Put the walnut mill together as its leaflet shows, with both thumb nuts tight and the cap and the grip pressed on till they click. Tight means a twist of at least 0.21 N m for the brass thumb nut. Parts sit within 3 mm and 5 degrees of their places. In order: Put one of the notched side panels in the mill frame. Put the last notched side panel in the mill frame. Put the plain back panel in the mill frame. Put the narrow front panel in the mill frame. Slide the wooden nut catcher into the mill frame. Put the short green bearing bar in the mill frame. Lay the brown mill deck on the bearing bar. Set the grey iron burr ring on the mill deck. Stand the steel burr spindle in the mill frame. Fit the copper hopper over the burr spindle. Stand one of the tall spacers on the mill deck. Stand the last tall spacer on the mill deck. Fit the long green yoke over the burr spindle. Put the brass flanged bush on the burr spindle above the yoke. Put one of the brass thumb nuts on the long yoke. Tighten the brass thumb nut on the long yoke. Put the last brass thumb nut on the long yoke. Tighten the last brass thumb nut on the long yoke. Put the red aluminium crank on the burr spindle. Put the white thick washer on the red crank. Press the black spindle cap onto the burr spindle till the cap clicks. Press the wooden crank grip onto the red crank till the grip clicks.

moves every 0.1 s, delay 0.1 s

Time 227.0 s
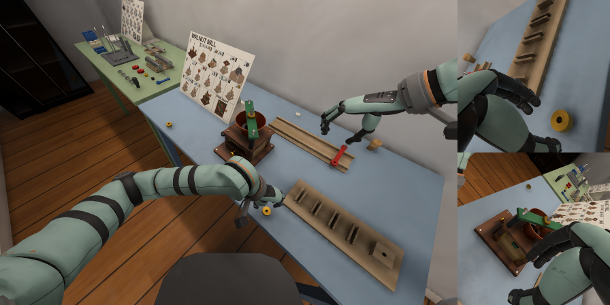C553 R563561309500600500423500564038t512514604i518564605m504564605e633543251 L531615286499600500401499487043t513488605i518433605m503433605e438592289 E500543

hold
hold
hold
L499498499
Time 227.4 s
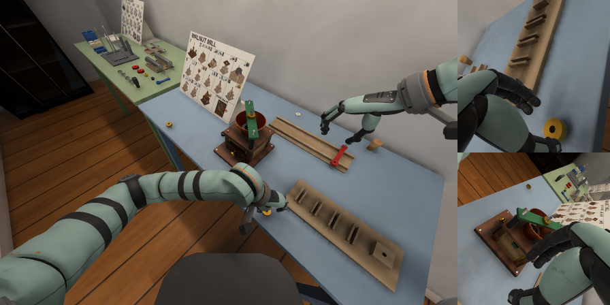C553 R563561309500600500423500564038t512514604i518564605m504564605e633543251 L532616284499600501401499487043t513488605i518433605m503433605e439593288 E500543

hold
L499498500
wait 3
L498505499499500500500
L497512499
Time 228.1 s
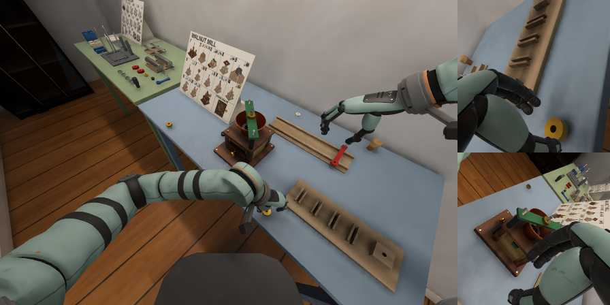C553 R563561309500600500423500564038t512514604i518564605m504564605e633543250 L532616285499600501401499487043t513488605i518433605m503433605e439593288 E500543

L498515499
L499514499500500499500
L499508499
hold
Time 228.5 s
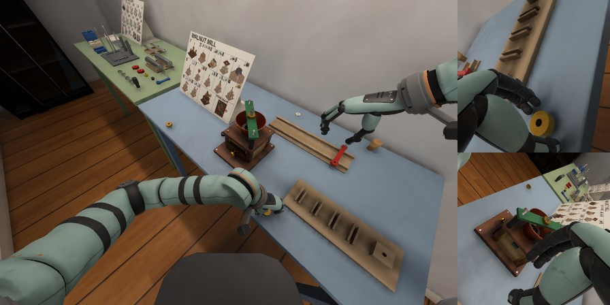C553 R563561309500600500423500564038t512514604i518564605m504564605e633543250 L531623284500600499401500487043t513488605i518433605m503433605e437596285 E500543

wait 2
Lt500493500i500505500m500505500
hold
Li500505500
Lt500495499i500505500m500505500
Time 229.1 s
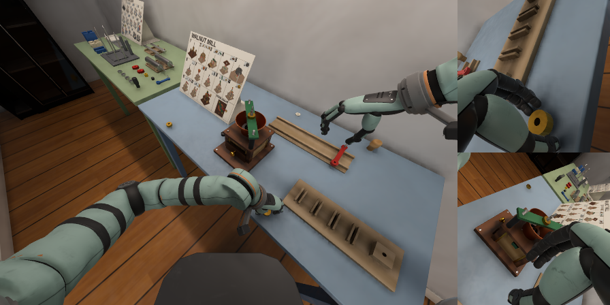C553 R563561309500600500423500564038t512514604i518564605m504564605e633543251 L531623284500600499401500487035t513484605i518436605m503436605e437597285 E500543

Lt500495499i500505500m500504500
Li500505500m500505500
Lt500497500i500505500m500505500
Lt500497500i500505500
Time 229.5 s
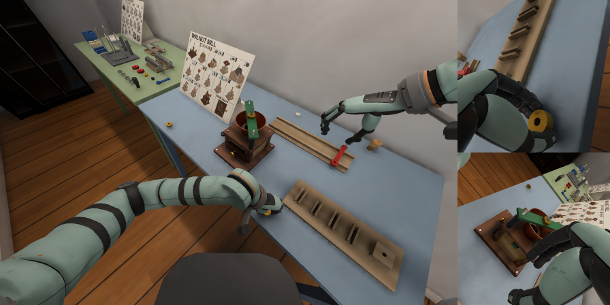C553 R563561309500600500423500564038t512514604i518564605m504564605e633543251 L531623285500600499401500487025t513479604i518442605m503441605e437597285 E500543

Lt499500500i500502500m501500500
Lt500494499i500504499m500501500
Lt501489497i500507498m500502499
Lt501487496i499508497m500504498
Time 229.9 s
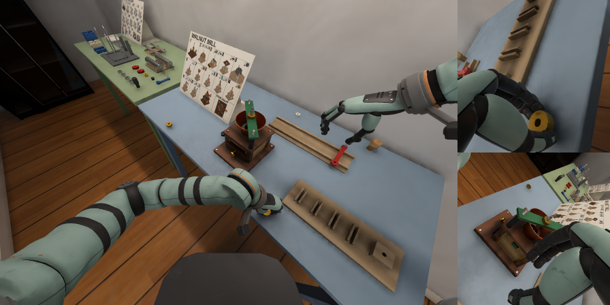C553 R563561309500600500423500564038t512514604i518564605m504564605e633543251 L531623285500600499401500487023t513479604i518444606m503443605e437597285 E500543

L499493499t501488497i499508498m500505499
L499483499t501491498i499507498m500504499
L498472507500501500500e502486511
L495465518500502500500
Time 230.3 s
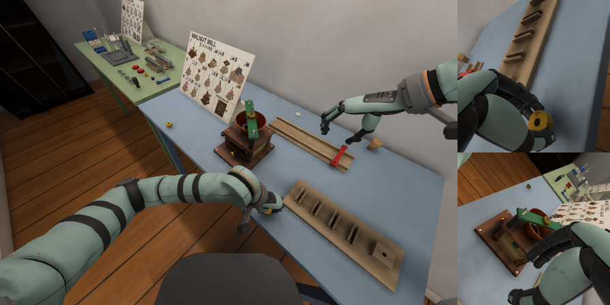C553 R563561309500600500423500564038t512514604i518564605m504564605e633543250 L531620284500600500401500487021t513477604i518444605m503444605e437595286 E500543

L493461528500502500500
L491460533500502500500
L491460535500503500500
L491460534500503500500t501488497i500508498
